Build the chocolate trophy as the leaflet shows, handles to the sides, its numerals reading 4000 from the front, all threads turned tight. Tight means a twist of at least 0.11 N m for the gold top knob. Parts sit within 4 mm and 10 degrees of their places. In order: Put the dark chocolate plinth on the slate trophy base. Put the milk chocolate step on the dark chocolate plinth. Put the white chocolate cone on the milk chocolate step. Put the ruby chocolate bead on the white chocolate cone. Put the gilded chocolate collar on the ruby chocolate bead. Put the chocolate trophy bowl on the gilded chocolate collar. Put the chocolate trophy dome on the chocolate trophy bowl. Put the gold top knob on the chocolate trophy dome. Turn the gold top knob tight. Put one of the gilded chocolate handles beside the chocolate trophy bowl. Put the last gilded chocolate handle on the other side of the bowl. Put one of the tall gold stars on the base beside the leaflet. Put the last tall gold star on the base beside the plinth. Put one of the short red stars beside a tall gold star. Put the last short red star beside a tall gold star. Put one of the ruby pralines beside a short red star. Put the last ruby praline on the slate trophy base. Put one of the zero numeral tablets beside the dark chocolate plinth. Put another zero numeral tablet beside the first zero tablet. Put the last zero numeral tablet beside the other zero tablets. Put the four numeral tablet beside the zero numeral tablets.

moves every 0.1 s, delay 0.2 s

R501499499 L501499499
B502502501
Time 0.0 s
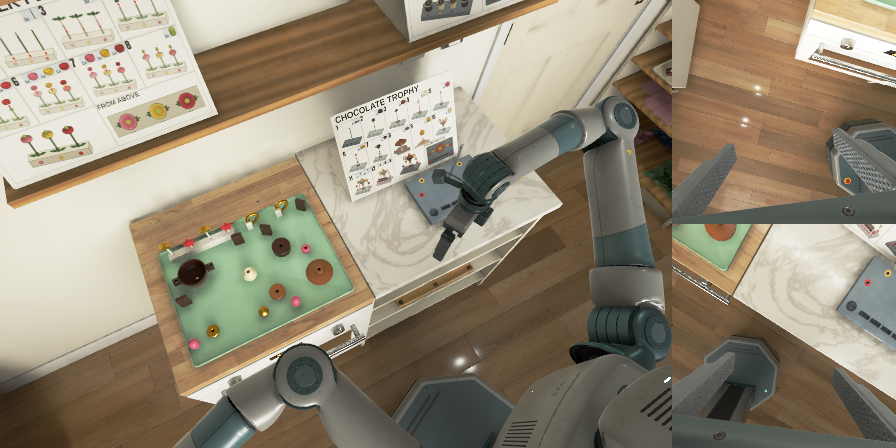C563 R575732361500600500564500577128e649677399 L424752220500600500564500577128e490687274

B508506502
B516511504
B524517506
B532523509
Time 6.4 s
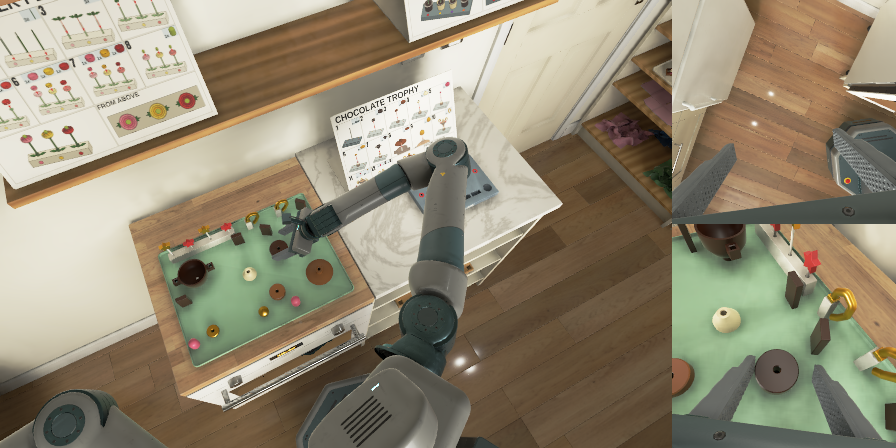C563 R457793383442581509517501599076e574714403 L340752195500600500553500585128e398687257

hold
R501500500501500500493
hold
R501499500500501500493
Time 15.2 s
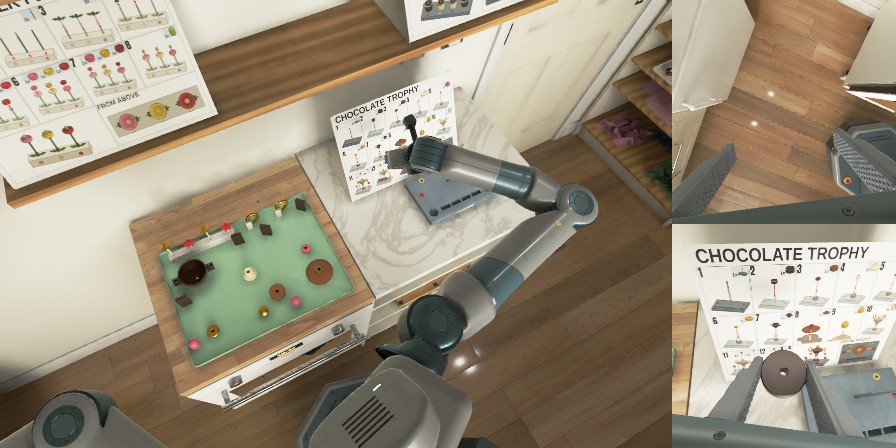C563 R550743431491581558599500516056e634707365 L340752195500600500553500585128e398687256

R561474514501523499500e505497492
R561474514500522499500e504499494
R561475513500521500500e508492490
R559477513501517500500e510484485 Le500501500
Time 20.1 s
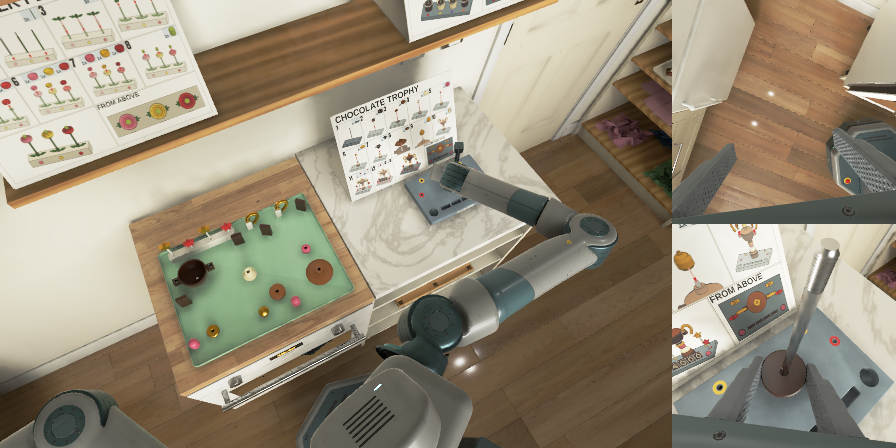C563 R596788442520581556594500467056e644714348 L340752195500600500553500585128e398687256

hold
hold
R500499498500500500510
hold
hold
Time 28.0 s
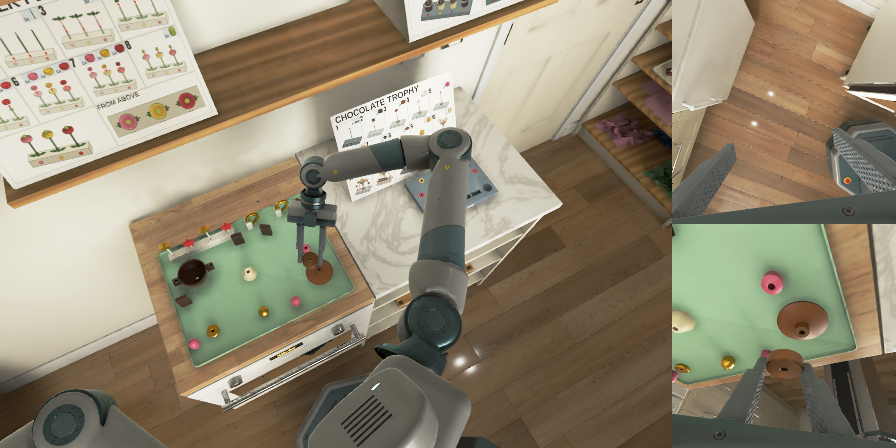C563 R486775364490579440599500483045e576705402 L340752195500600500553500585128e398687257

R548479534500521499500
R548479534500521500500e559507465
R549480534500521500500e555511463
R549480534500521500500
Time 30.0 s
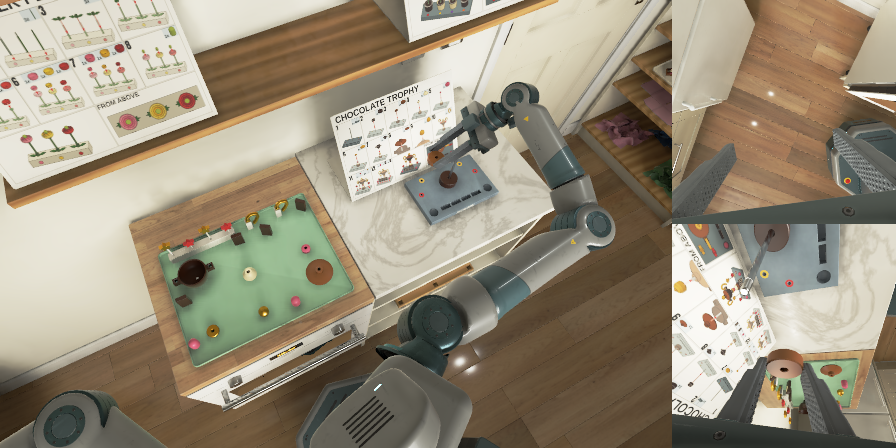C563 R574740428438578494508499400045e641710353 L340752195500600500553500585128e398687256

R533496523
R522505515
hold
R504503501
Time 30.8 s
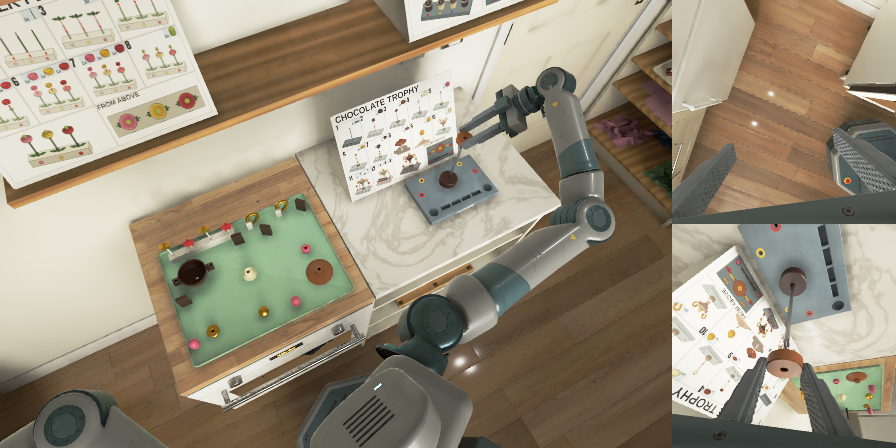C563 R593738441438579504493500400045e640707356 L340752195500600500553500585128e398687256

R500504499
R500506498
R500507498501501500500
R500507498
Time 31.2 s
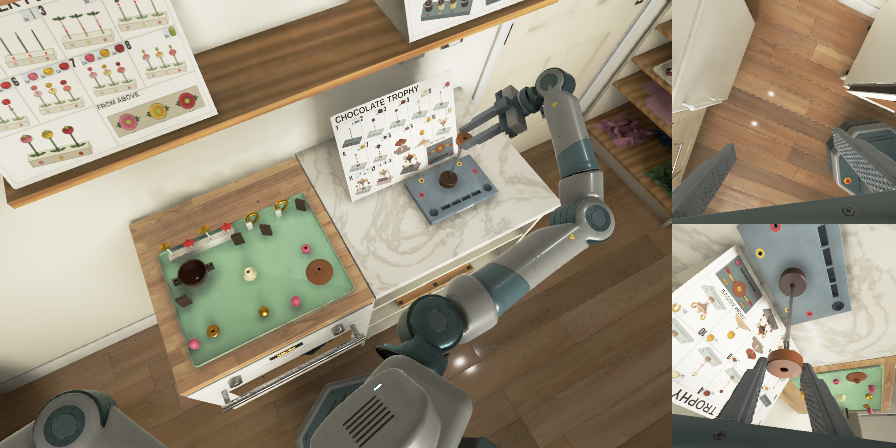C563 R593739441438578504493500400045e640707356 L340752195500600500553500585128e398687256

R501507499
R501507499e499506502
R501508499
R500510499
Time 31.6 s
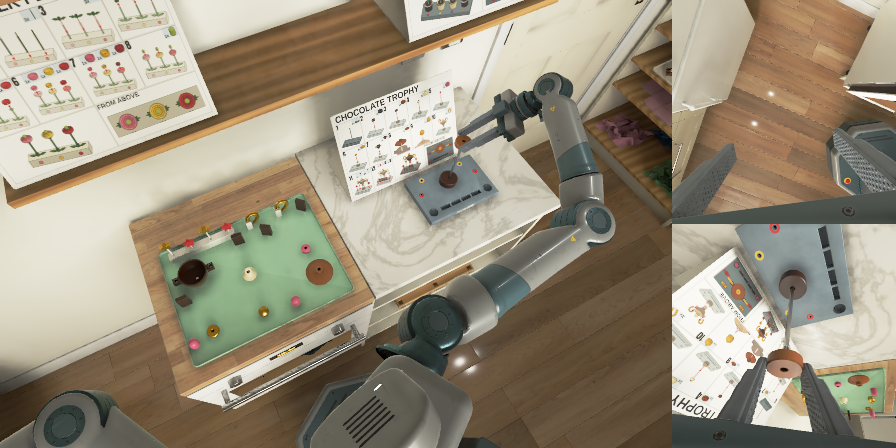C563 R593742441438578505493500400045e640708355 L340752195500600500553500585128e398687256

R500512498
R500516498
R501521498
R500527498
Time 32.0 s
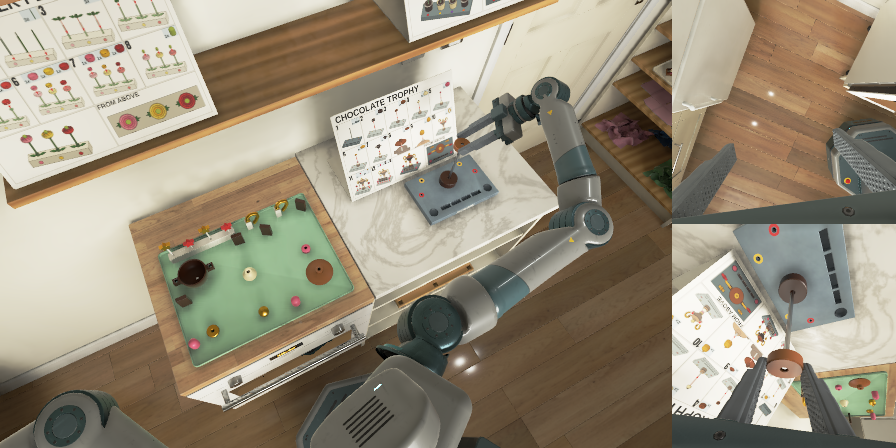C563 R593746441438578505493500400045e640711355 L340752195500600500553500585128e398688256

R500532499
R500536498e499516500
R500538499
R500538498
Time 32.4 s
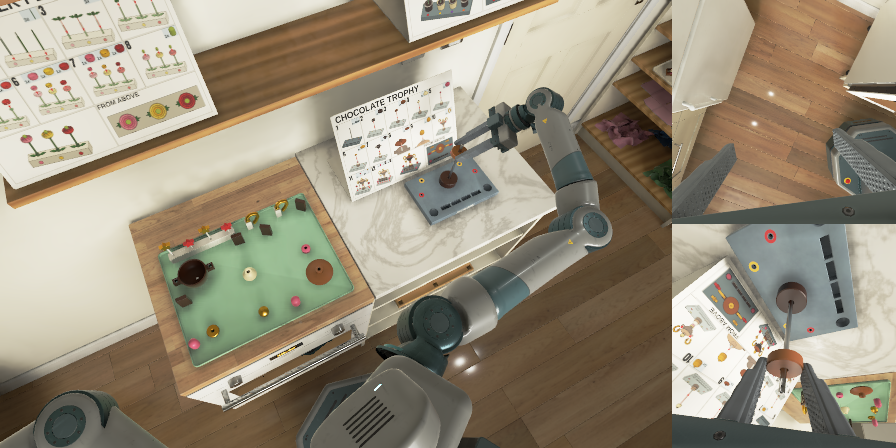C563 R593755441438578505493500400045e641713353 L340752195500600500553500585128e398688256

R500538498
R501537498
R501536498
R500531499
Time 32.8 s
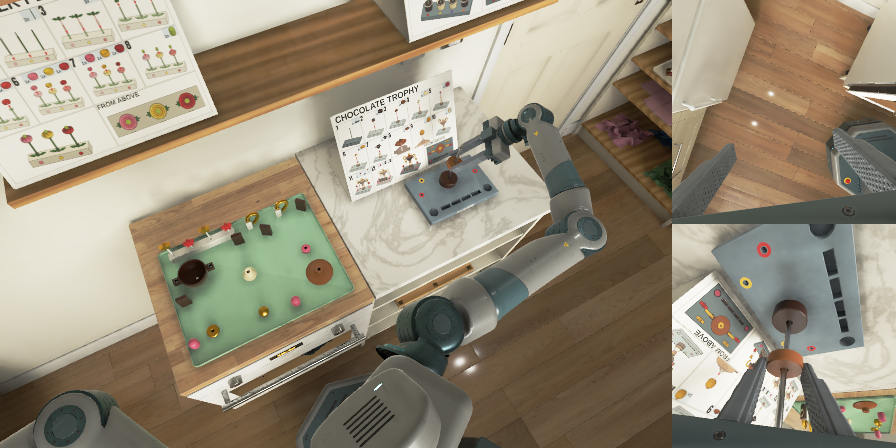C563 R593769441438578505493500400045e641719353 L340752195500600500553500585128e398688256

R500525499
R500518498e497510502
R500513498
R500508498
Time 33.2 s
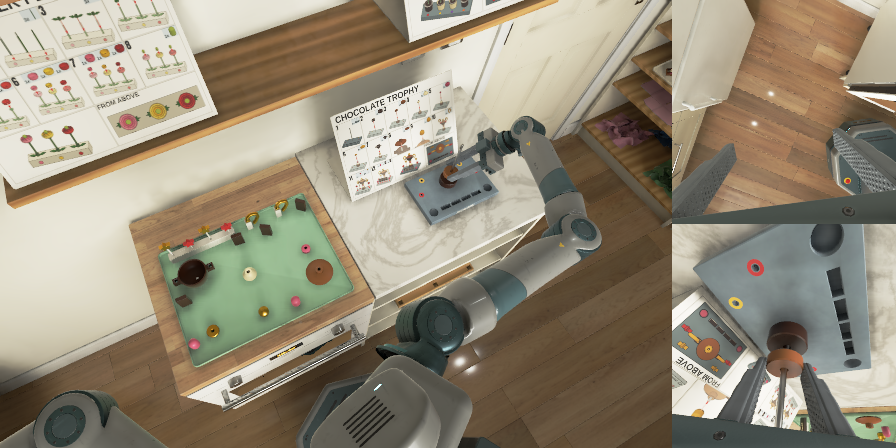C563 R593781441438578505493500400045e640723353 L340752195500600500553500585128e398688256

hold
hold
hold
R500499499500500500511
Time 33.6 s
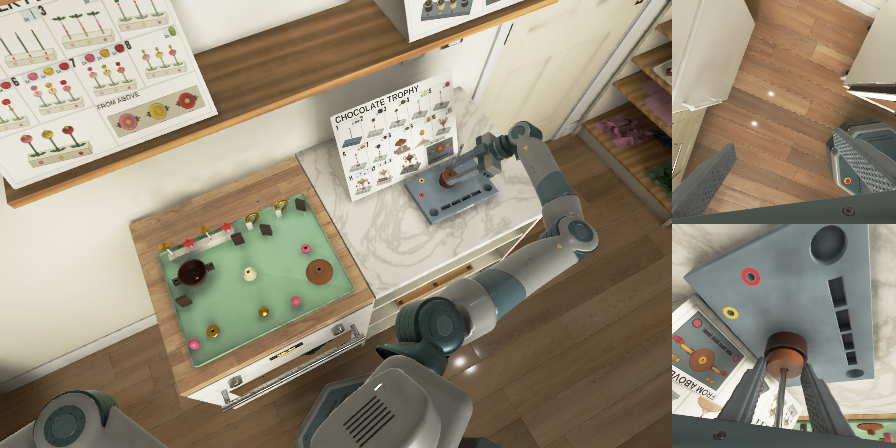C563 R593785441438578505493500400045e640725353 L340752195500600500553500585128e398687256

hold
hold
hold
hold
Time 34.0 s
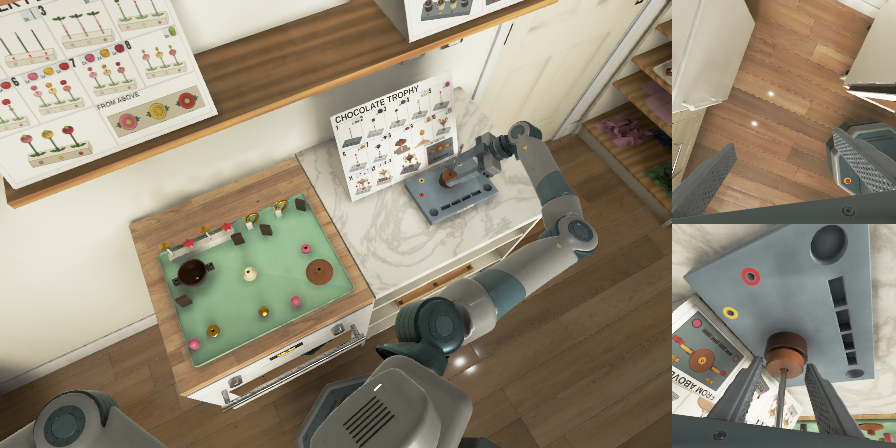C563 R593785441438579505493500400056e639725353 L340752195500600500553500585128e398687256

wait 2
R507490498
R515482495
R523477483500499500500
R525477468500498500500
R517483452501496498500e521498460
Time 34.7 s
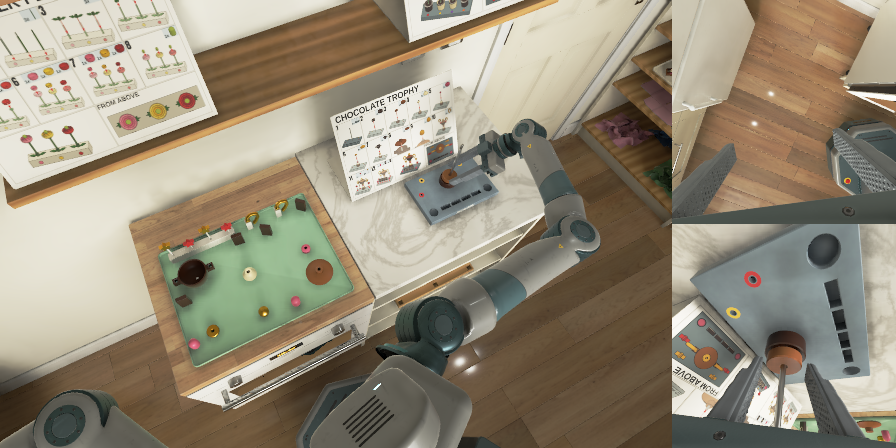C563 R596781440438579505492500400056e640724352 L340752195500600500553500585128e398687256

R504489442503492497500
R485495442504488495500
R468498447504484493500
R453500457504482493500e505493490
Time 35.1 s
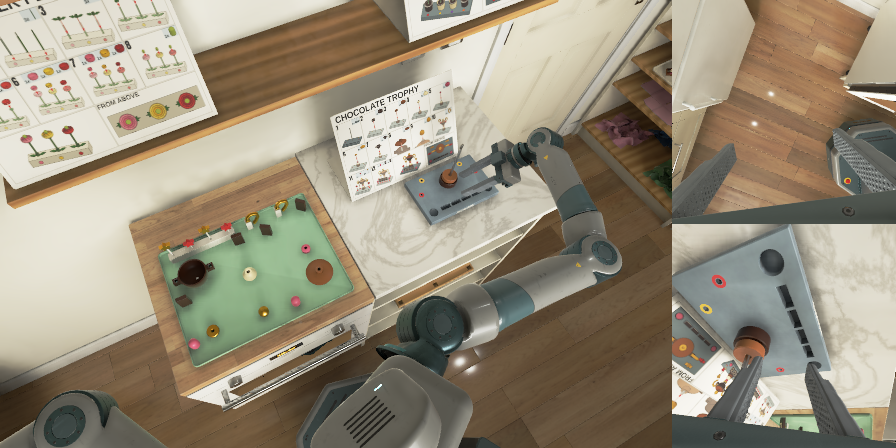C563 R601776424440580503499503400056e647722339 L340752195500600500553500585128e398687256

R445502465504481493504e499495505
R440503470504480493500e495495516
R439503473504480494500e491494525
R439503474503480494500e488492532
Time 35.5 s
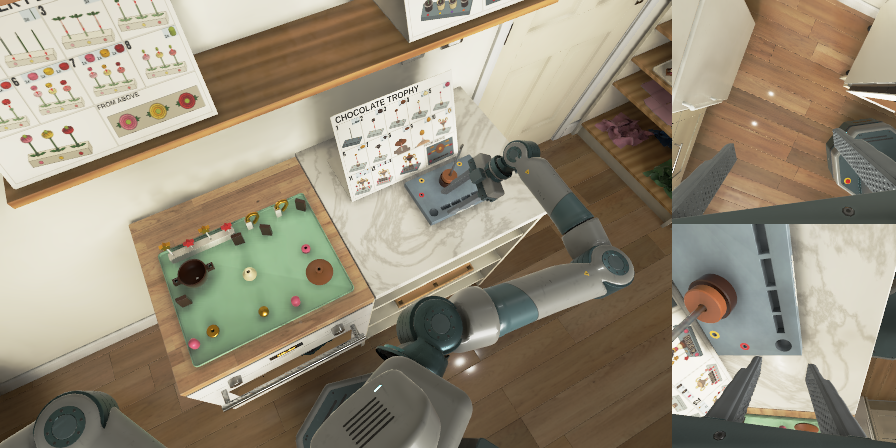C563 R585777410449586496520507402060e650720332 L340752195500600500553500585128e398688256

R439502475502480495500e484493538
R439502475502479495500e479493544
R439502476502479496500e474493548
R439503477501479496500e470491552
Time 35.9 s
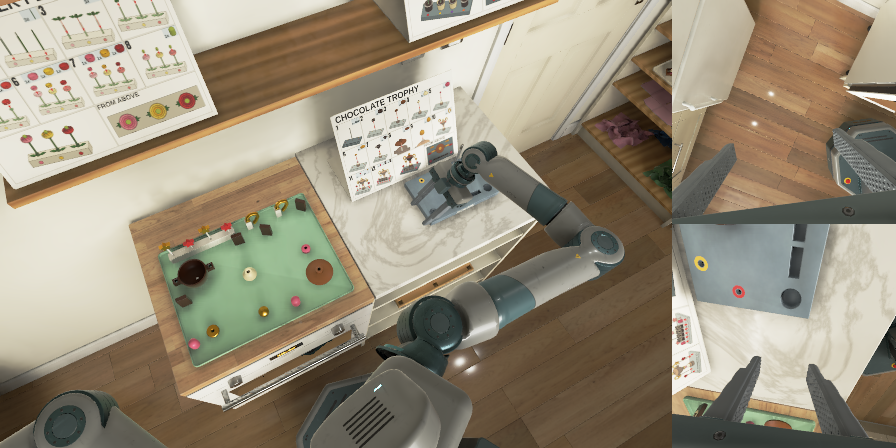C563 R563778401458590487544508411060e646717342 L340752195500600500553500585128e398688256

R439503477501480496500e464490555
R439502477500480496500e458491557
R439502477500479497500
R439502477499479498500
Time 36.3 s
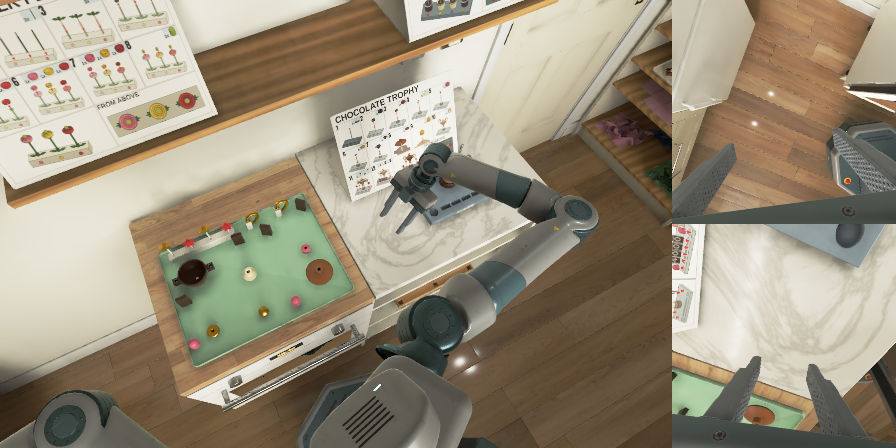C563 R541780394468592479566506425060e637714360 L340752195500600500553500585128e398688256

R439502477499479498500
R439501477498479498500
R440502477498479499500
R440502477497480499500
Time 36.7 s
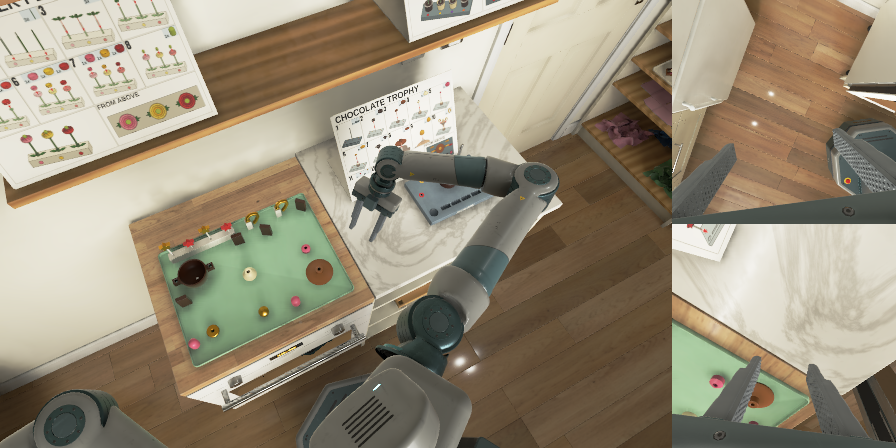C563 R519781387478593471583502444060e618710380 L340752195500600500553500585128e398687256

R439502477497480500500
R439501476496480500500
R439501477496480500500e416491526
R439501477495480501500e415493520
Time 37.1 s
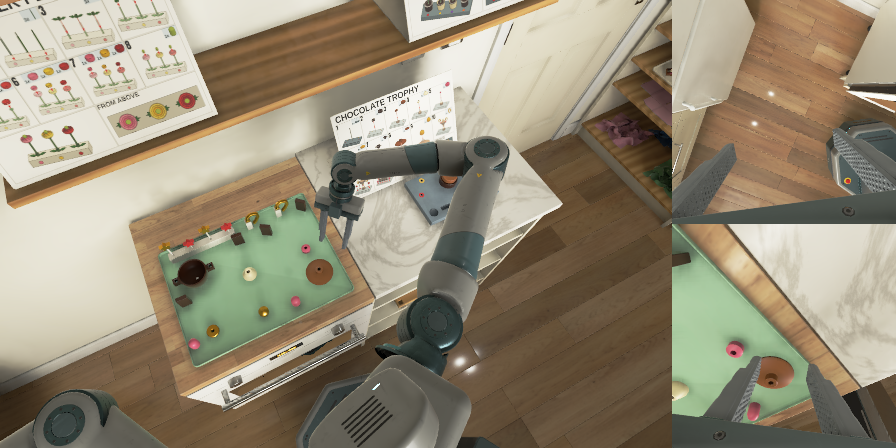C563 R497782379488592463594499467060e593705397 L340752195500600500553500585128e398687257

R439501477495480501500e416496514
R439502477495481502500e417500508
R439501477495483502500e419503502
R439501478495486502500e422504497
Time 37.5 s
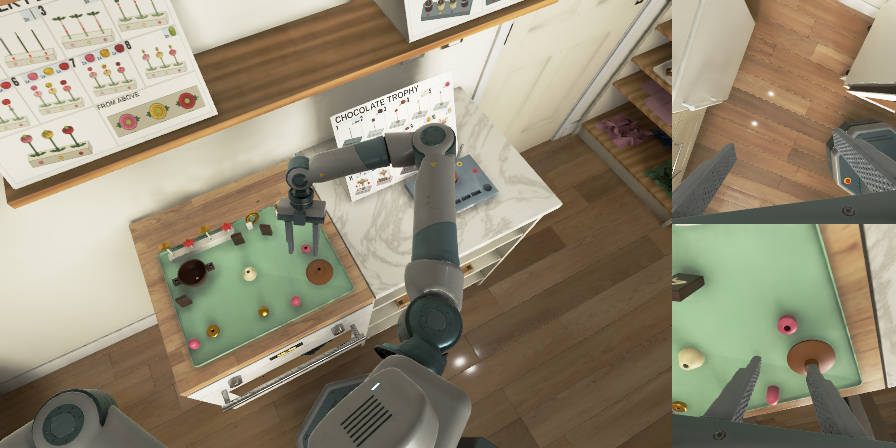C563 R475783372498589455600498491060e563703405 L340752195500600500553500585128e398687257

R439502478497490501500e425506493
R440501479498494501500e432504490
R444502481
R454501484500500501500
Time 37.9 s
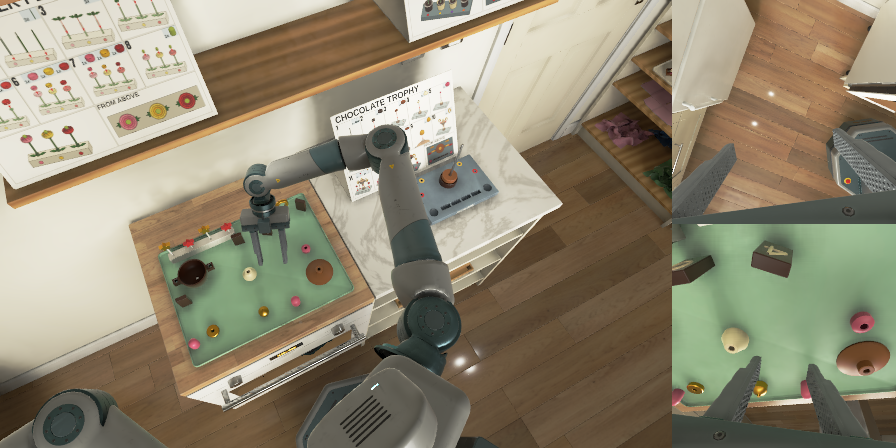C563 R453784365505587450600499508060e536704405 L340752195500600500553500585128e398687257

R465501488
R480500492
hold
hold
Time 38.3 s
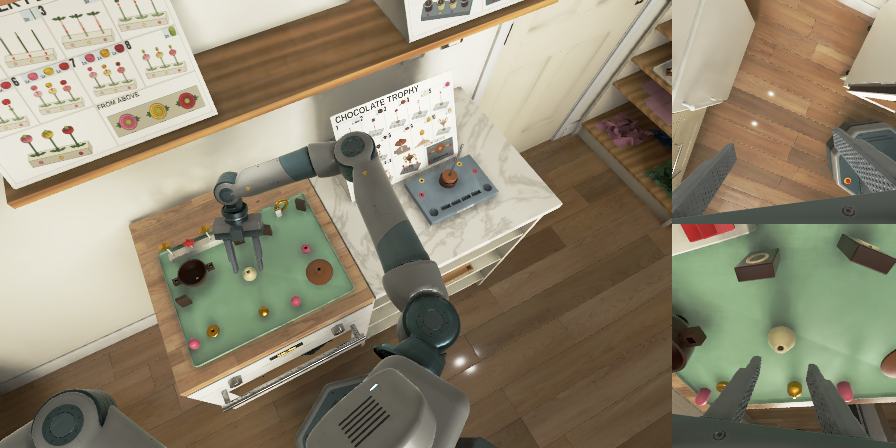C563 R437785360505586450600499509060e517705401 L340752195500600500553500585128e398687257

hold
hold
R500499500
hold
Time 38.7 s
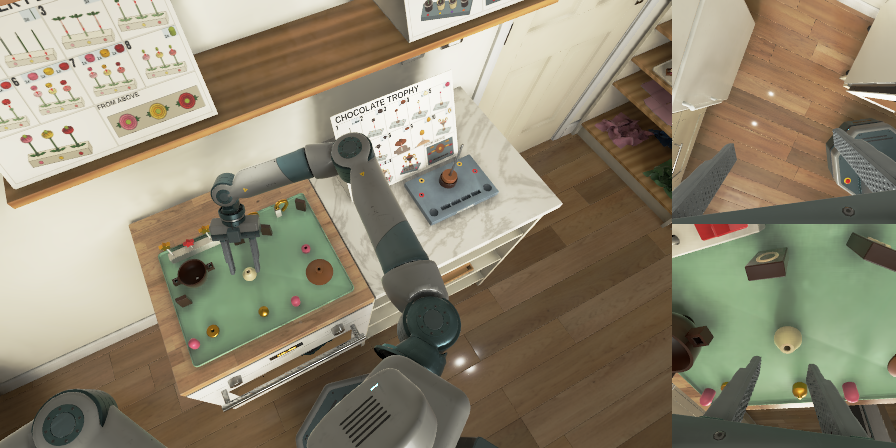C563 R436785360505587450600500509060e516706401 L340752195500600500553500585128e398687257

R501503500
R502510500
R502518500
R501523500
R501523500
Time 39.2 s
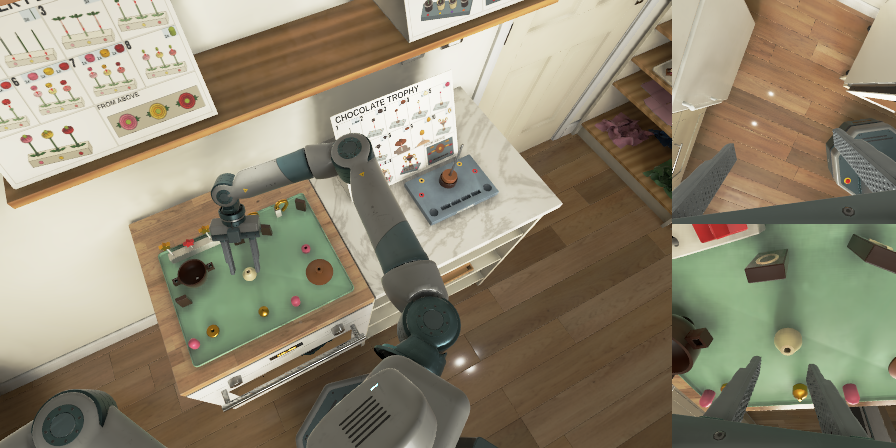C563 R436786360505587450600500509060e515706401 L340752195500600500553500585128e398687257

R501520499
R501514499
R501507499
R501502499
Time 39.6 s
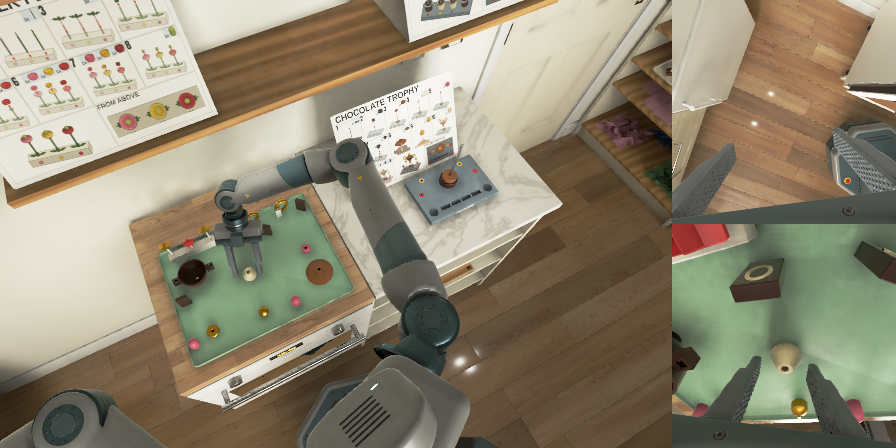C563 R436794360505586450600500509060e515711400 L340752195500600500553500585128e398687257

hold
R501499499500500500493
hold
R500499499500500500493
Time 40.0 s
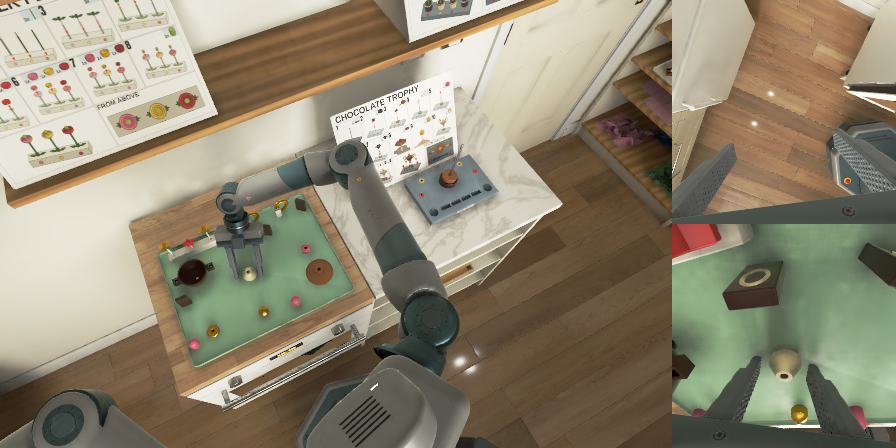C563 R436796360505586450600500509060e514712400 L340752195500600500553500585128e398687257

hold
R501499499500500500493
hold
R501499499500500500493
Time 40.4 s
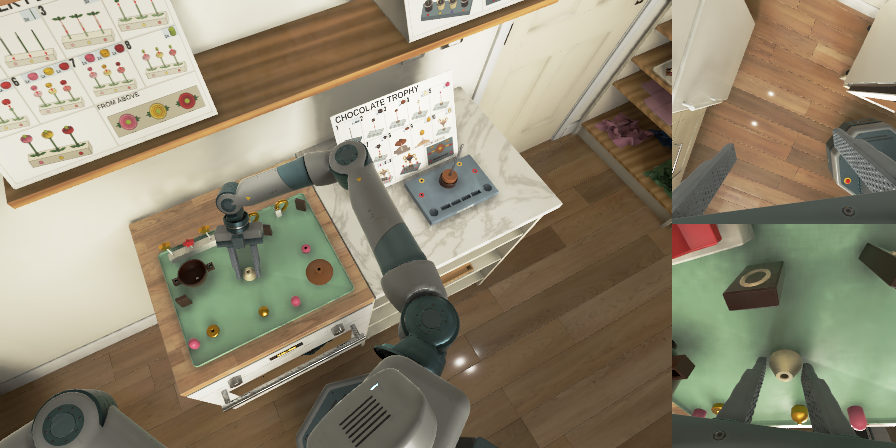C563 R436796360505586450600500509046e514712400 L340752195500600500553500585128e398687257

hold
R501499499501500500493
hold
hold
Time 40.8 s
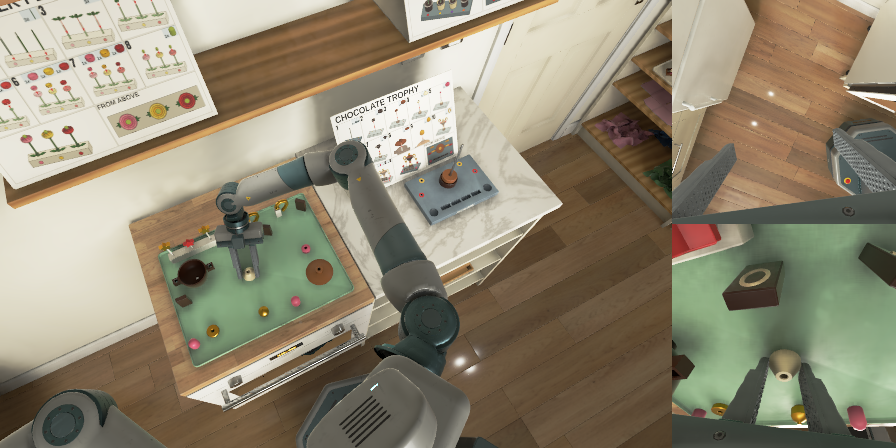C563 R436796360505586450600500509040e514712400 L340752195500600500553500585128e398687257

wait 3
R501499500
hold
hold
R501492499e496495499
R502485500e498491500
R506478502
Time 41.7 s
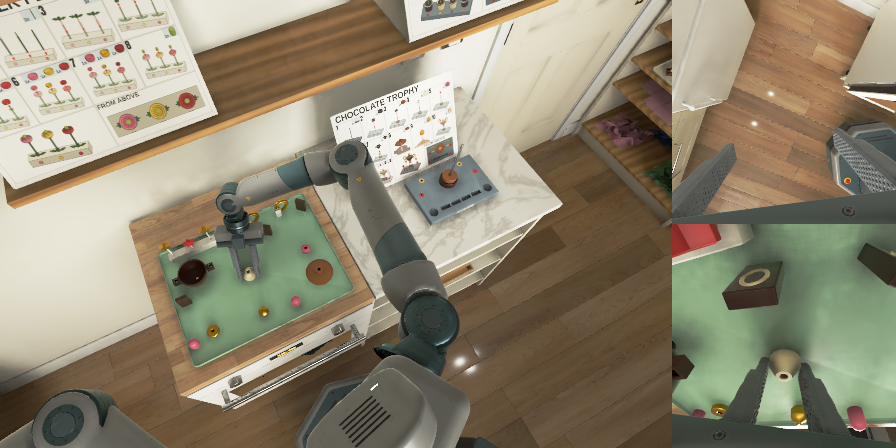C563 R436796360505587450600500509040e514712400 L340752195500600500553500585128e398687257

R513475505
R524474511499501500500
R535475516499503500500
R545476521499506500500
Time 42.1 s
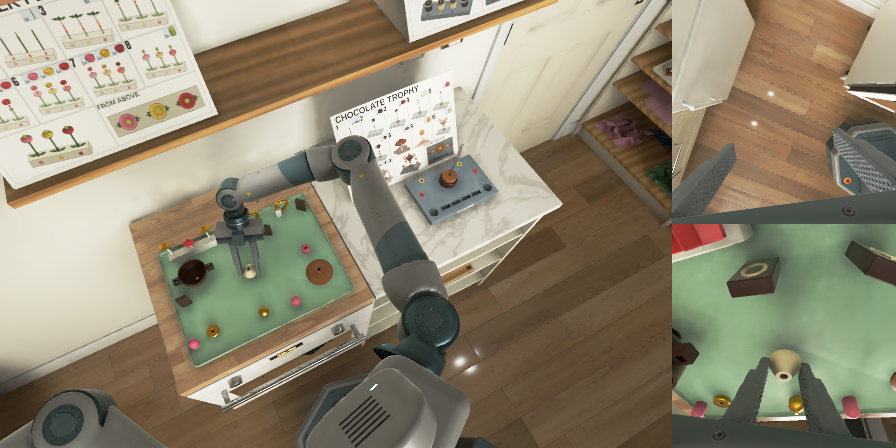C563 R438791361505587451600500509040e517708401 L340752195500600500553500585128e398687257

R551476524500510500500
R553477526500514500500e568489508
R554478526500518499500e571489504
R553479526499519499500
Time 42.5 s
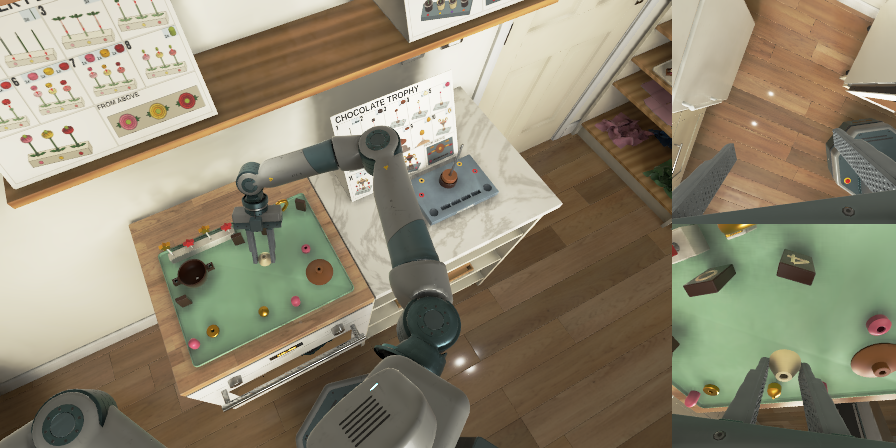C563 R452782368501587450600501502040e535704405 L340752195500600500553500585128e398687257

R553479526499520499500
R553480526499520499500
R554481527500520500500
R554481527500520500500
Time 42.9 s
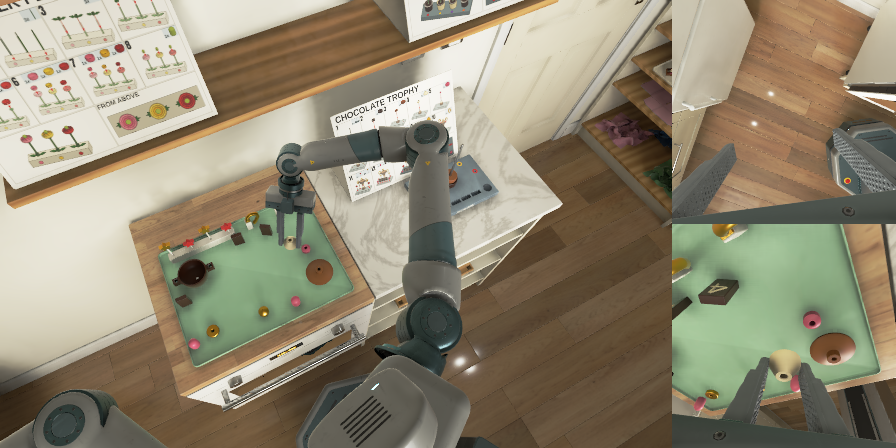C563 R471775377489587451598500479040e562701405 L340752195500600500553500585128e398687256

R554481527500520500500
R553480527500519499500
R553480527500519499500
R553480527500520499500
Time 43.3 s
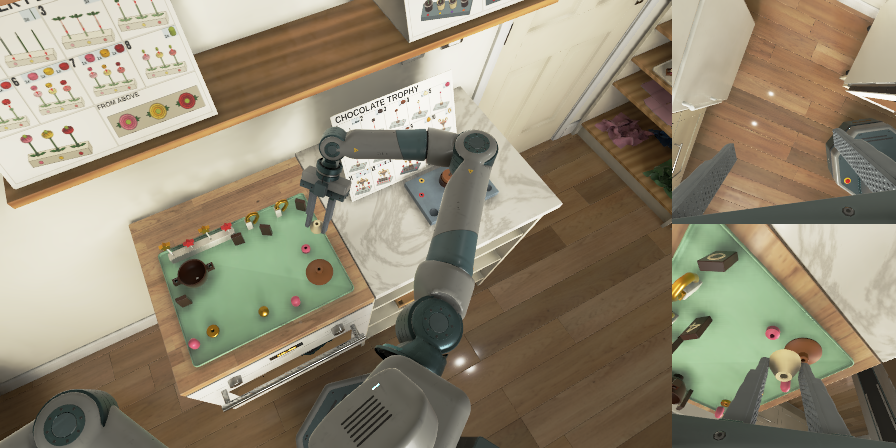C563 R490768387477586455590501455040e589704398 L340752195500600500553500585128e398687256

R554481527500520499500
R554481528500520499500
R554481528500520500500e539513470
R554481528500520500500e537515469
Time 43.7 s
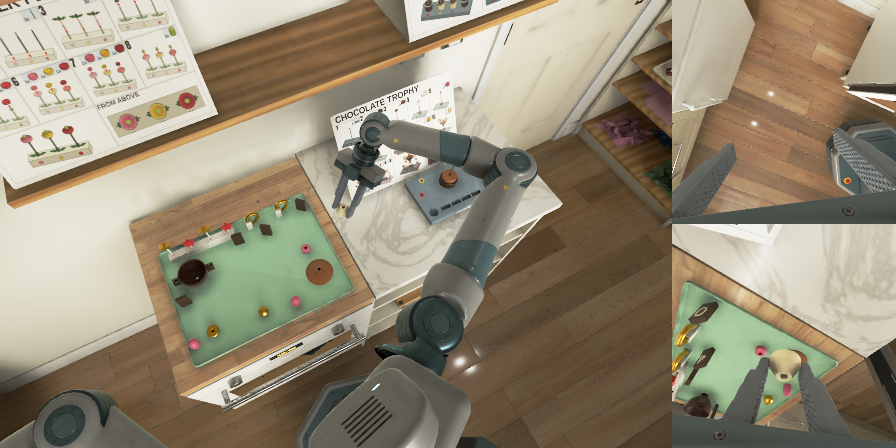C563 R509762397467586462576500435040e609708388 L340752195500600500553500585128e398687256

R554481528500520500500e532513471
R554481528500520499500e527512473
R555481529500520499500
R554480529500520499500
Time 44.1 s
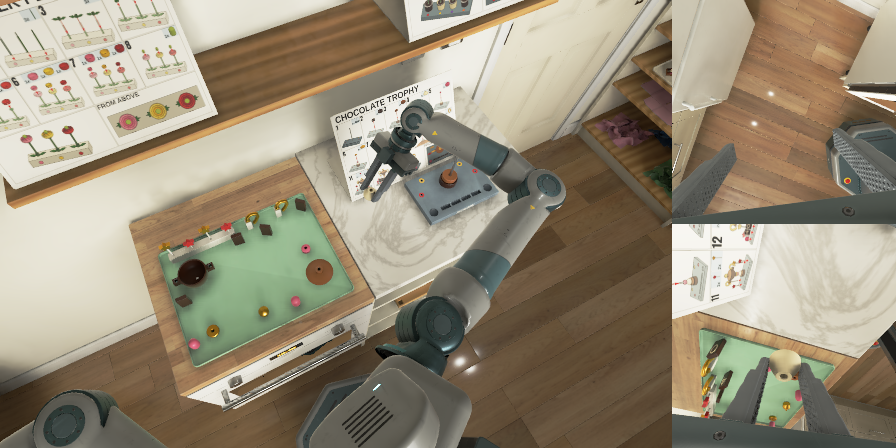C563 R528755407458586471557500418040e623713376 L340752195500600500553500585128e398687256

R555481529500520499500
R555481529501520499500e515504482
R555481529501520500500e513503484
R555481529500520500500e510503487
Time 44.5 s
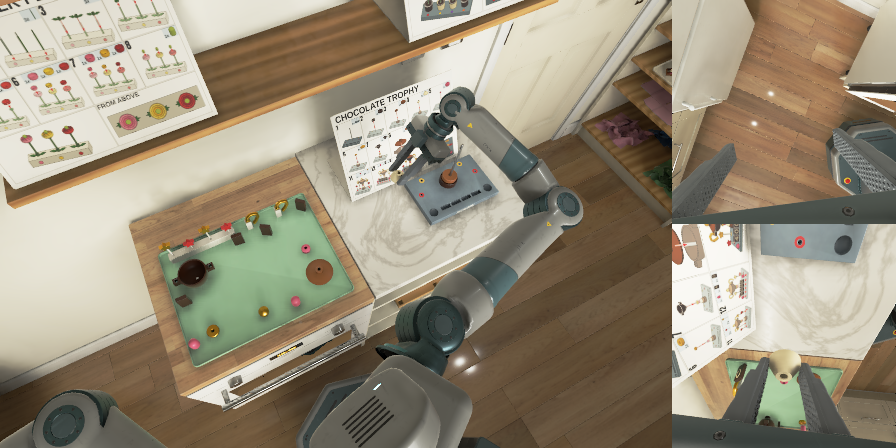C563 R548749418453586482536499407040e631715367 L340752195500600500553500585128e398687256

R556481529500520500500
R556481529500519499500e508489491
R556482529501516499500e508482491
R553484527501512499500e504480497
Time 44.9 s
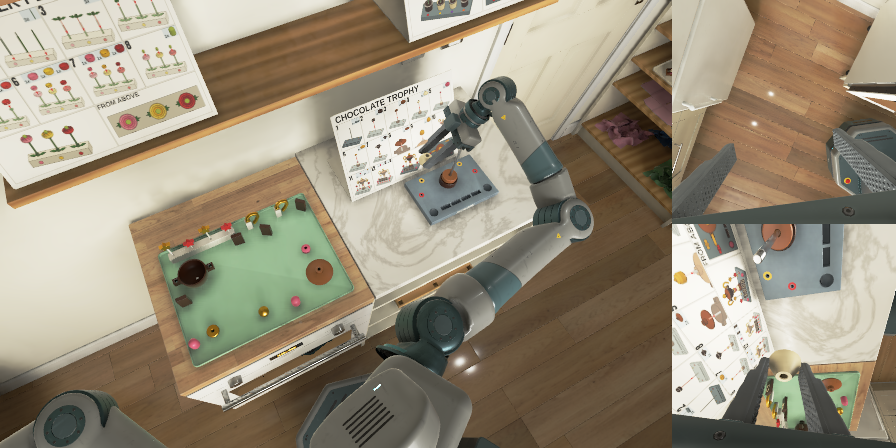C563 R568742428450586494512499401040e636716361 L340752195500600500553500585128e398687256

R548487524501508499500e502477499
R536496518501505499500e501481500
R524504512
R512506506
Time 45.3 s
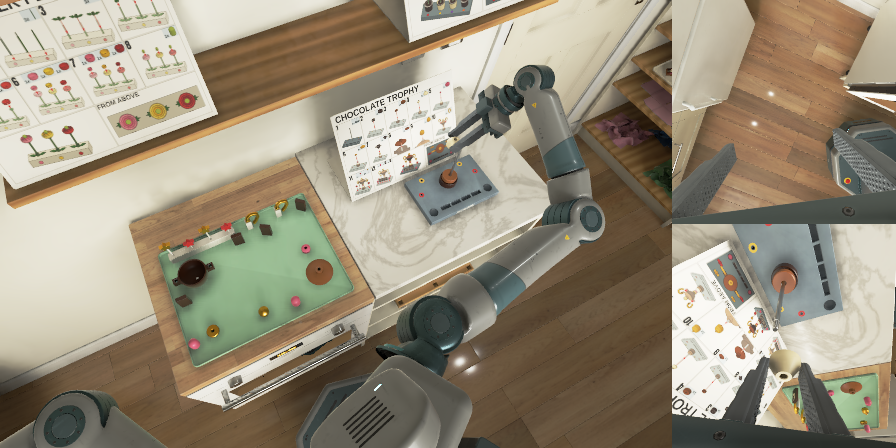C563 R587737438449586502495499400040e638710359 L340752195500600500553500585128e398687256

hold
hold
hold
hold
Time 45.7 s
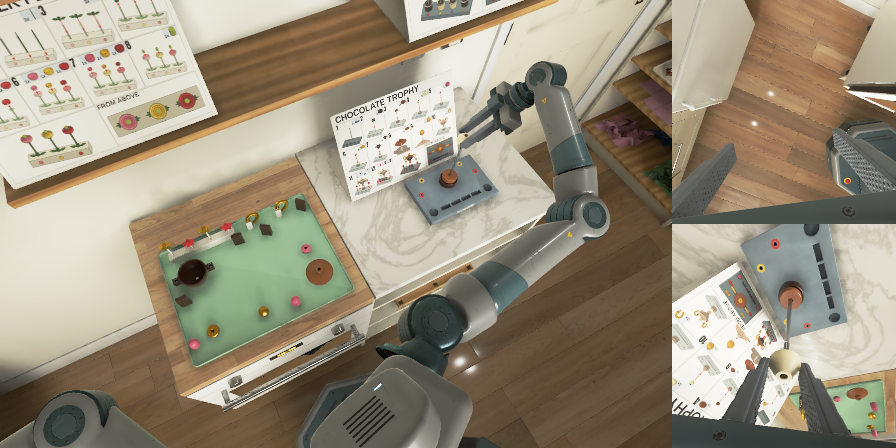C563 R593739441450587504493500400040e638707359 L340752195500600500553500585128e398687256

hold
hold
R499499498
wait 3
R501501499
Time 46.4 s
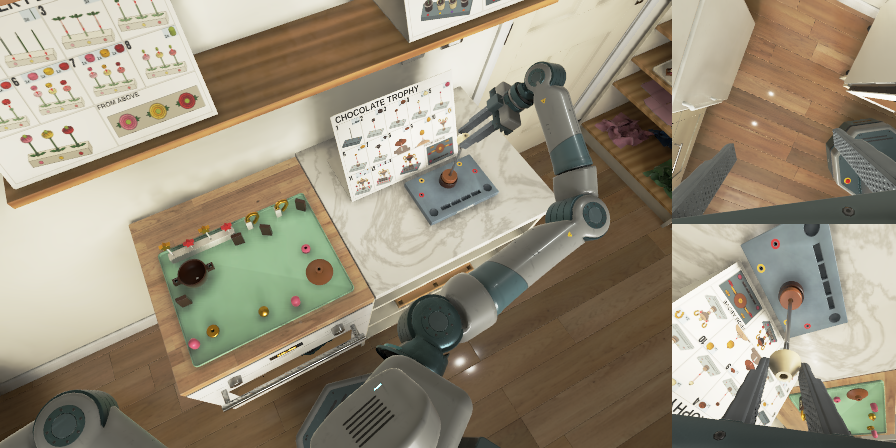C563 R593739441450587504493500400040e638707358 L340752195500600500553500585128e398687256

R501504499500500501500
R501506498
R501507498
R501507498
R501508499
